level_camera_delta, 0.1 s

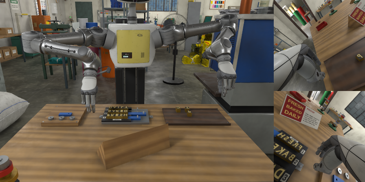R -210 411 902, -1 100 -1, 0 -1 -100, 28, tips 15 28 134, 26 73 136, 7 73 135, -11 44 71. L 418 346 948, -1 100 0, -6 0 100, 14, tips 15 -29 134, 16 -73 136, 7 -47 80, -11 -43 71. Base. Camera 478, 0 34 94, 100 0 0

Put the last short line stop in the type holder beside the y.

R430506506500500499501t500500500i500499500m500500500r500500500 L500500500500500500500t500500500i500500500m500500500r500500500
